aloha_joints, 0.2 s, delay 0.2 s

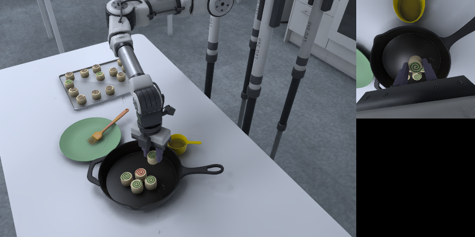R joints 10 92 -103 94 -89 77 51, 673 317 843, -1 0 -100, -53 85 0, 36. Torso joints 662. Base. Camera 921 905 1590, -37 -63 -68, -87 50 0
[0.172, 1.598, -1.791, 1.635, -1.547, 1.351, 0.898, 0.32, 0.662, 0.000, 0.000, 0.000]

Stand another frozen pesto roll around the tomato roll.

[0.150, 1.579, -1.806, 1.606, -1.568, 1.330, 0.923, 0.32, 0.662, 0.000, 0.000, 0.000]
